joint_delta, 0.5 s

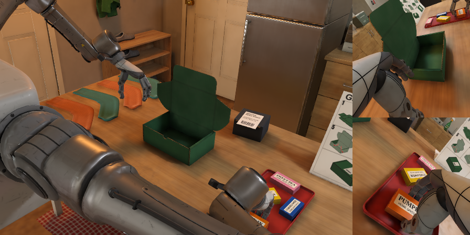R joints 16 87 -53 128 22 -45 75, 502 -410 22, 0 0 -100, 100 1 0, 45, tips 14 20 134, 25 81 135, 7 81 135, -11 81 131. L joints 109 60 -145 98 18 24 89, 639 207 145, -14 -10 -98, -58 82 0, 75, tips 11 -5 134, 25 -96 136, 6 -97 135, -12 -98 132. Torso joints 737. Base. Camera -106 -634 700, 67 55 -50, 65 -76 3

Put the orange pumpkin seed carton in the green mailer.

R562544519556595455484485t500517497i499491498m500495499r500497500 L500500500499500501500500i500500500m500501500r500500500 B500500500
